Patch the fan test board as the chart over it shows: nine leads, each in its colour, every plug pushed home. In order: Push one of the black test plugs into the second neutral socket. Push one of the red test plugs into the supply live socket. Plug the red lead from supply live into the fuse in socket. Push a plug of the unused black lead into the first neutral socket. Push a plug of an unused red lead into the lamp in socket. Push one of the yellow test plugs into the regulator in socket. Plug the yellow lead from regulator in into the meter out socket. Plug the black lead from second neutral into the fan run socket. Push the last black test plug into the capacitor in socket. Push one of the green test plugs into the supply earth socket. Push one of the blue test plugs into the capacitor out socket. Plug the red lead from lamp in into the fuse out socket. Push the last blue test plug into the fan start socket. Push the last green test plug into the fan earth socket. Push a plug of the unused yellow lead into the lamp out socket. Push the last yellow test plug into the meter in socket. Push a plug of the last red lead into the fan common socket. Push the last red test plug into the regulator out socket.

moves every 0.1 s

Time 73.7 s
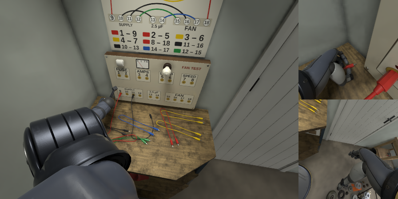C545 R587642243493599487569514571096t515488623i521606624m504606625r487607622l472604602e534635180 L427682413519588543591500459007t518469606i518438608m507456574r491460565l478461560e421617306 E549546

L499510501
L500506499
hold
hold
Lt500500501
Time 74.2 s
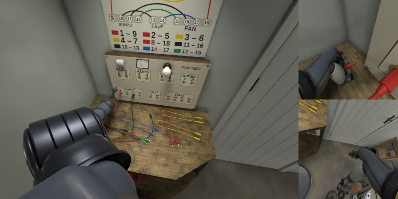C545 R587642243493599487569514571096t515488623i521606624m504606625r487607622l472604602e534635181 L426683413519588543591501459007t518469606i518438608m507457574r491460565l478461560e423618307 E549546

Lt499496500i500505500
L501501499
Lt500496500
Lt500501500i500501500
Lt501499499i501503498m500500499l501500499
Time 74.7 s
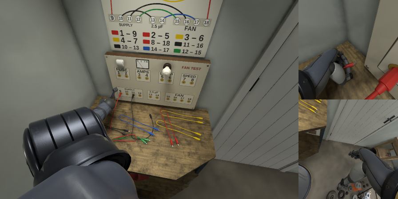C545 R587642243493599487569514571096t515488623i521606624m504606625r487607622l472604602e534635181 L427683413519588543591500459003t518466606i518441608m507457574r491460565l478461560e423618307 E549546

Lt500495497i501506496m500500497r500500497l501500497
Lt500493497i501508496
Li501506497m500500497
L500495499t500496499i501504499m500500497r500500497l501500497
L499478496500499501500t500498500i500502500m500500497
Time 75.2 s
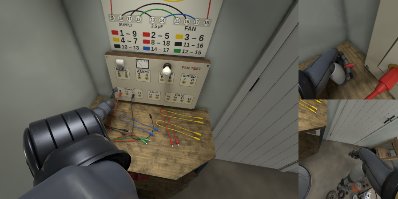C545 R587642243493599487569514571096t515488623i521606624m504606625r487607622l472604602e534635180 L427682412519588543591500459001t518465606i519442607m507456569r491460561l479461556e422618306 E549546

L500461492501497502500m500500497r499500497
L503453486501496503500t500497499i500503499m500500497r499499498l500499498e482493487
L507453480501495503500t501496498i501504498m500500497r499499498e485494487
L512452479501494504500t501495497i501505497m500500497r500499498l500499498e490497489
L517452480501494504500t501494497i501506497r500499498e496500494
